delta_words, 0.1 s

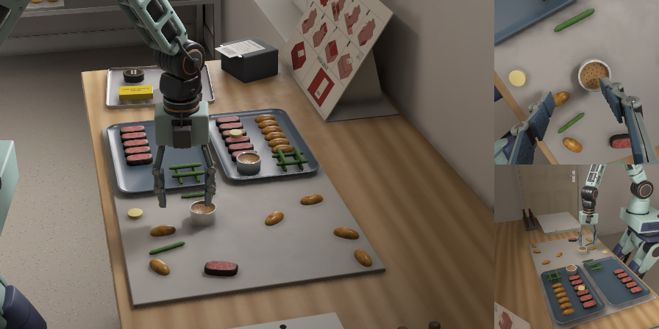R -113 816 1315, 0 100 1, 100 0 5, 72. Base. Camera 894, 0 50 87, 100 0 0

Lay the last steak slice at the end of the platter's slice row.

R right 23 near 47 tipnear 1 cw 2 B500500500
